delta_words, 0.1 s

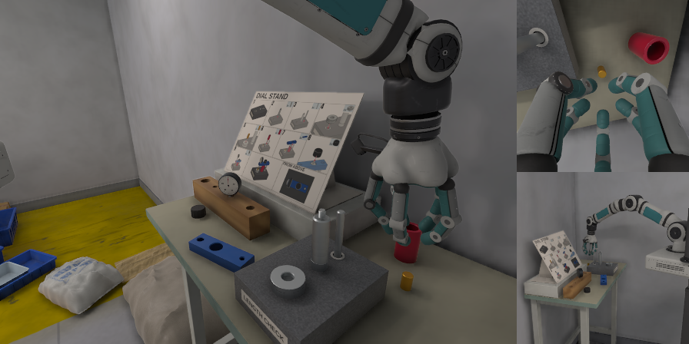R 233 222 363, 14 99 3, 89 -11 -44, 36, tips 0 -26 147, 24 -8 146, 15 21 147, -15 21 147, -25 -8 147. Camera 342, -1 32 95, 100 2 0

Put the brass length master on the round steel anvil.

R right 8 down 26 away 2 tipnear 1 ccw 1 tipleft 5 close 1t500500500i501499500m500500499r500500500l500500500
